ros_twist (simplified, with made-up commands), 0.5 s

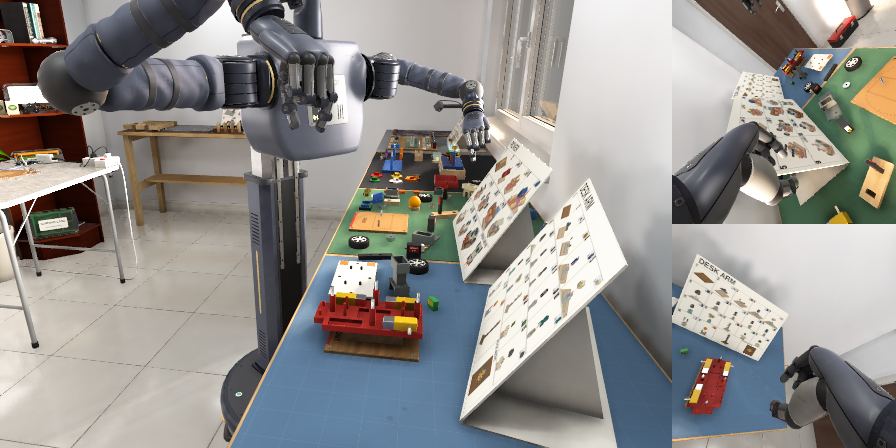R 470 -330 1142, 0 0 -100, 97 26 0, 16, tips 15 25 124, 15 69 126, 6 44 74, -10 40 66, -22 39 59. L 228 475 952, 23 1 -97, -53 84 -12, 18, tips 15 -24 125, 15 -70 125, 7 -43 74, -10 -41 65, -21 -39 60. Base. Camera 980 -722 1216, -71 62 -33, 66 75 0

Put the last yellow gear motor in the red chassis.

right_twist: {linear: {x: 0.000, y: 0.000, z: 0.000}, angular: {x: 0.00, y: 0.00, z: 0.00}}
right_gripper: {position: 0.016}
right_thumb: {thumb_x: 0.000, thumb_y: 0.000, thumb_z: 0.000}
right_index: {index_x: 0.000, index_y: 0.000, index_z: 0.000}
right_middle: {middle_x: 0.000, middle_y: 0.000, middle_z: 0.000}
right_ring: {ring_x: 0.000, ring_y: 0.000, ring_z: 0.000}
right_little: {little_x: 0.000, little_y: 0.000, little_z: 0.000}
left_twist: {linear: {x: -0.071, y: 0.098, z: -0.160}, angular: {x: -0.04, y: 0.04, z: -0.01}}
left_gripper: {position: 0.018}
left_thumb: {thumb_x: 0.000, thumb_y: 0.000, thumb_z: 0.000}
left_index: {index_x: 0.000, index_y: 0.000, index_z: 0.000}
left_middle: {middle_x: 0.000, middle_y: 0.000, middle_z: 0.000}
left_ring: {ring_x: 0.000, ring_y: 0.000, ring_z: 0.000}
left_little: {little_x: 0.000, little_y: 0.000, little_z: 0.000}
cmd_vel: {linear: {x: 0.000, y: 0.000}, angular: {z: 0.000}}
